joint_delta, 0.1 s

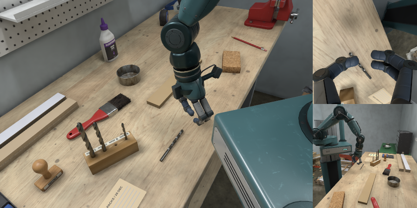R joints 41 -103 42 109 8 40 -143, 281 166 64, -16 -12 -98, -93 -30 19, 17, tips 0 -16 108, 10 15 109, -10 15 109. Torso joints 800. Camera -100 314 494, 73 -10 -68, -20 -98 -8

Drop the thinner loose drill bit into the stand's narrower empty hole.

R494467510511452423432499t500500500i500500500m500500500
